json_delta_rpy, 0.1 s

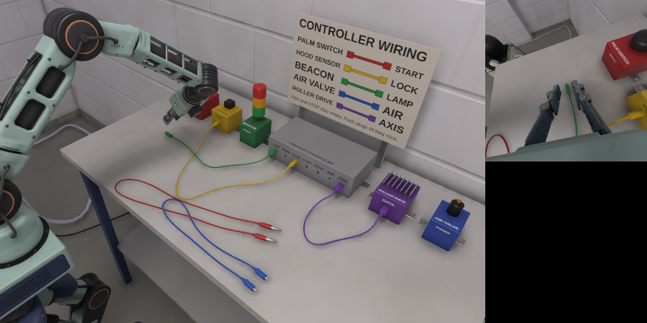R 601 138 93, 3 67 -74, 100 -5 -1, 29. Base. Camera 2 -702 755, 57 50 -65, 66 -75 0

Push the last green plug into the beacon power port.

{"arm": {"position": {"x": -0.9, "y": 3.4, "z": -0.8}, "rotation": {"roll": -0.1, "pitch": 0.0, "yaw": 0.3}}}
